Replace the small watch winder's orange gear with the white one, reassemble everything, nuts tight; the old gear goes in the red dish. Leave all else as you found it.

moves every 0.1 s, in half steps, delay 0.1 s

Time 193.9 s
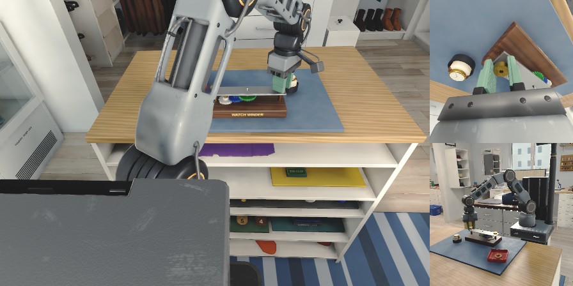C543 R546602422499600501425500433023e503519358

R500502500500622500500
R500502500500622500500
R500504500498622501500
R500504500498622501500
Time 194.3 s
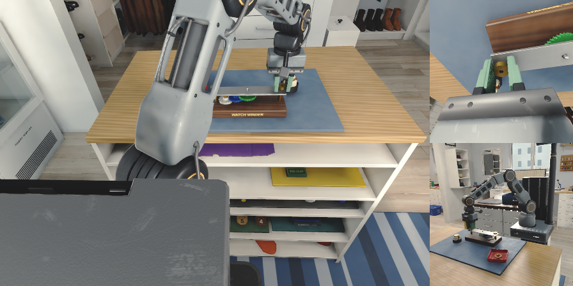C543 R546602422500600501401499517023e503519358

R500504500500622500500
R500502500500622500500
R500502500498622501500
R500502500498622501500
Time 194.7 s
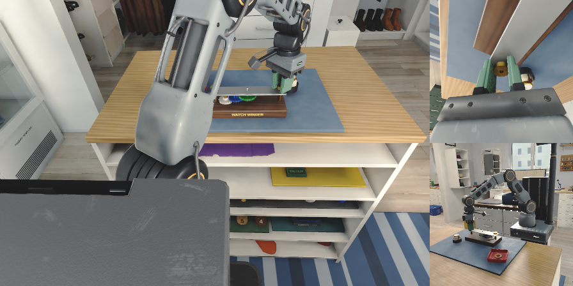C543 R546602422500600501452499588023e503519358

R500502500500622500500
R500504500500622500500
R500504500500622500500
R500502500500622500500
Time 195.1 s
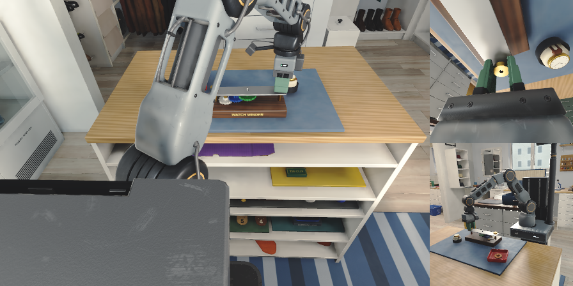C543 R546602422500600501538499592023e503519358

R500502500500622500500
R500502500500622500500
R500502500500622500500
R500502500500622500500
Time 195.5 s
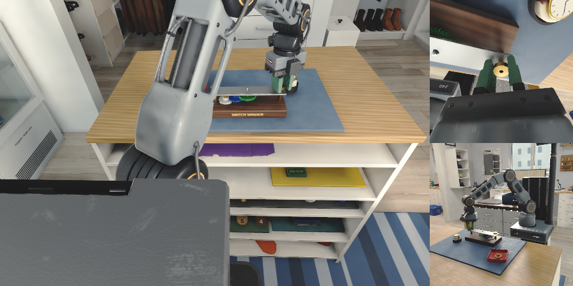C543 R546602422500600501596500528023e503519358

R500504500500614500511
R500502500500572500500
hold
R500502500500504500500
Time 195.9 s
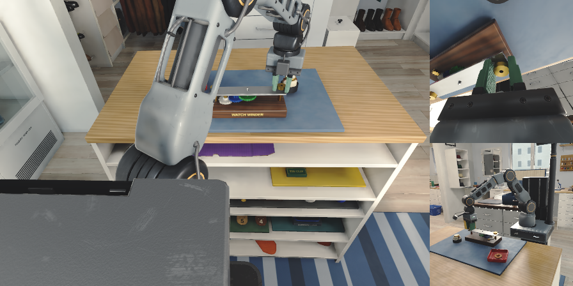C543 R546602422500600501593500464029e503519358

hold
hold
R500504500500450500500
R500504500500400500500
R499502498500380500500
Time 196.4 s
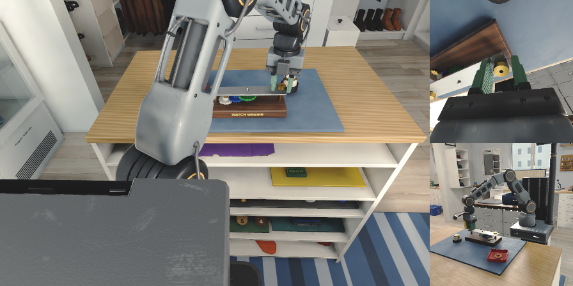C543 R546602422500600501597500476034e503519358

R499502498500378500500
R500502500500378500500
R501502502500378500500
R500502500500378500500
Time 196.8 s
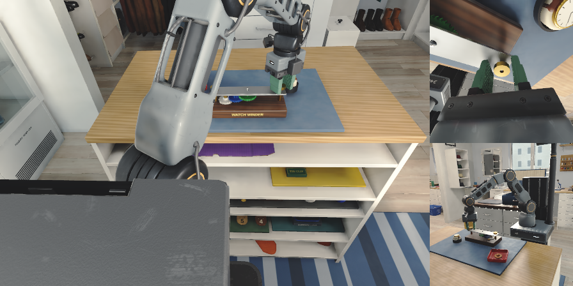C543 R546602421500600501580499560034e503519358

R500502500500378500500
R500502500500378500500
R500502500500378500500
R500502500500378500500
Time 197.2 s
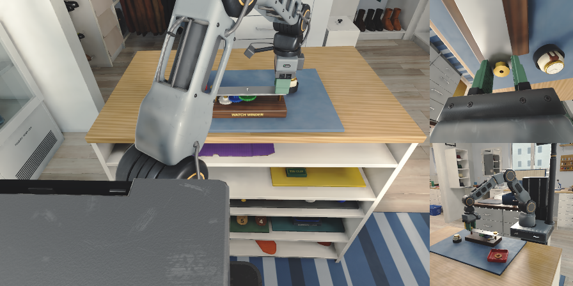C543 R546602422500600501503499600034e503519358

R500502500500378500500
R500502500500378500500
R500502500500378500500
R500502500500378500500
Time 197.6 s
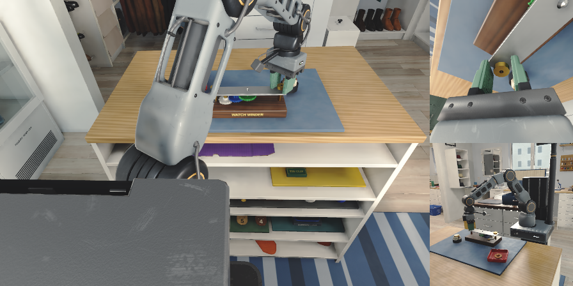C543 R546602422500600501423499564034e503519358

R500502500500378500500
R500502500500378500500
R500502500500378500500
R500504500500378500500
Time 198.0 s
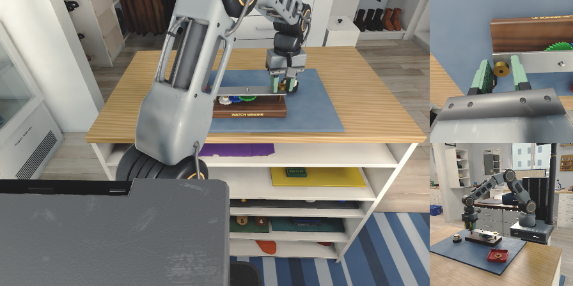C543 R546602422500600501402500480034e503519358

R500504500500378500500
R500502500500378500500
R500502500500388500480
R500502500500428500500
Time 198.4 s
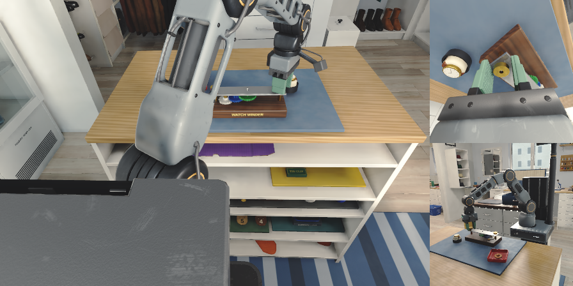C543 R546602422499600500454500411034e503519358

hold
R500502500502496499500
hold
hold
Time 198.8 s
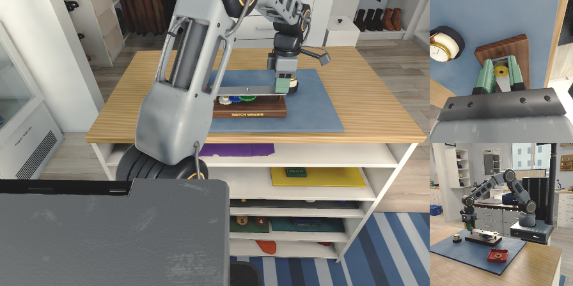C543 R546602422500600501485501401024e503519358

R500502500500508500500
R500502500500550500500
R500502500500596500500
R500502500500618500500
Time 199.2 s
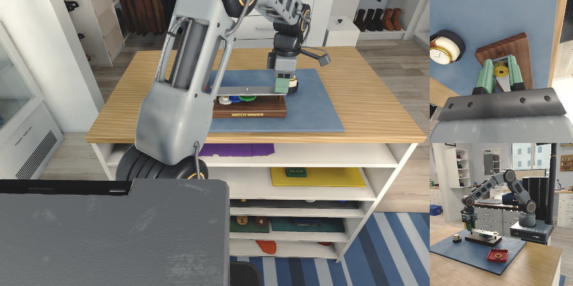C543 R546602422500600501470501404024e503519358

R500502500500622500500
R500502500500622500500
R500502500500622500500
R500502500500622500500
